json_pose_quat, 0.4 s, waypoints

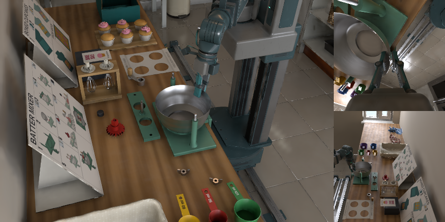R 379 421 100, 14 7 -99, -85 -50 -16, 14. Base. Camera 784 1358 885, -22 -72 -65, -96 28 1
{"arm": {"position": [0.379, 0.421, 0.100], "rotation": [0.066, -0.864, 0.498, -0.042], "gripper": 0.014}, "base": [0.000, 0.000, 0.000]}

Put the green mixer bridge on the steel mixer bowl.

{"arm": {"position": [0.379, 0.420, 0.100], "rotation": [0.067, -0.864, 0.498, -0.043], "gripper": 0.035}}
